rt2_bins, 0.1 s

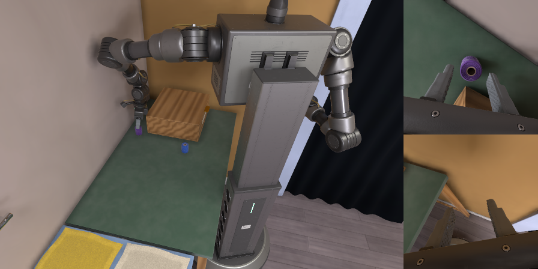R 340 -248 188, 68 13 -72, 20 -98 2, 50. L 381 519 77, 0 17 -99, 100 -3 0, 52. Base. Camera -757 387 969, 74 -16 -65, -16 -99 6

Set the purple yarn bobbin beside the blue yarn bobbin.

0 128 128 128 128 128 128 140 128 128 125 128 128 128 134 128 128 128
